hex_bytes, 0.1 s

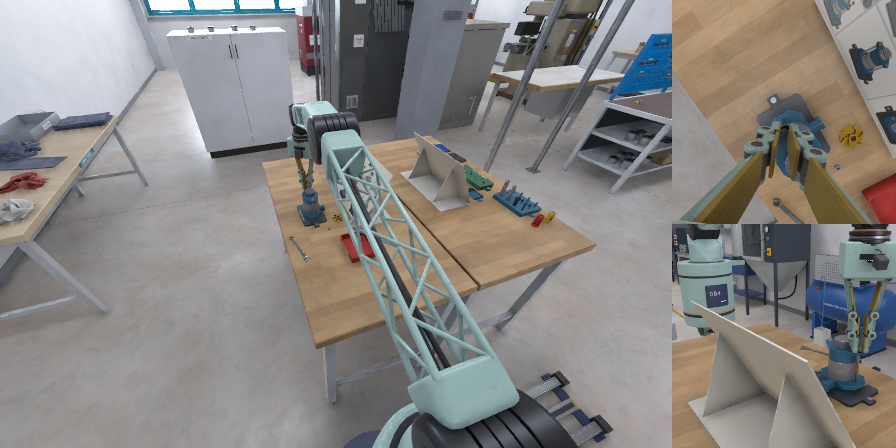R -144 705 1086, 0 100 0, 95 0 -32, 12. Camera 858, 0 66 75, 100 0 0

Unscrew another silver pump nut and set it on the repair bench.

80380B8007FC800779F39
